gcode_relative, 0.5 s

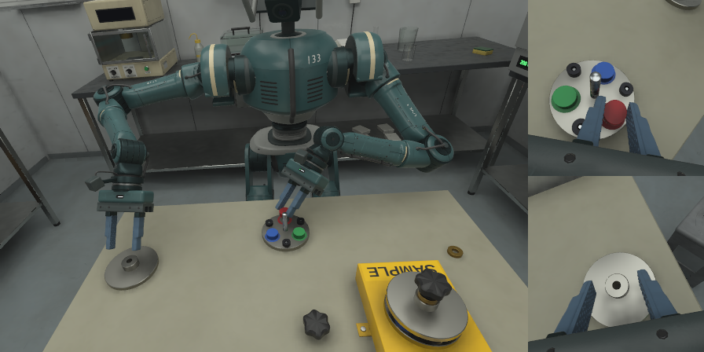R 493 -411 70, 64 -8 -76, -13 -99 -1, 52. L 379 -41 47, 43 -56 -70, -79 -62 1, 26. Base. Camera 952 -55 552, -82 -5 -57, 0 100 -8

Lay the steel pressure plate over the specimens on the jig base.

T1 G91 G1 X2.0 Y0.6 Z-2.5
T2 G91 G1 X0.1 Y-1.0 Z-2.7 A0.0 B0.0 C0.0 S23.1
